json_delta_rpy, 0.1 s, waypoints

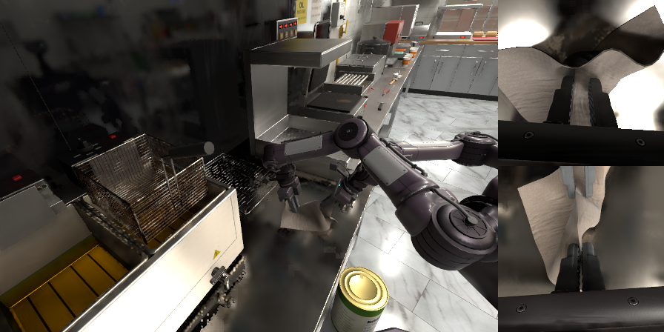R 455 271 92, 36 44 -82, 77 -64 0, 3. L 529 357 19, -20 -24 -95, 76 -65 0, 16. Camera -156 626 720, 83 -11 -55, -18 -98 -7

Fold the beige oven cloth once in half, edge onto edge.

{"right": {"position": {"x": -0.3, "y": -0.5, "z": -0.8}, "rotation": {"roll": 0.0, "pitch": 0.0, "yaw": 0.3}, "grip": 0.05}, "left": {"position": {"x": 0.2, "y": 0.4, "z": -0.2}, "rotation": {"roll": -0.2, "pitch": -0.1, "yaw": 0.0}, "grip": 0.10}}
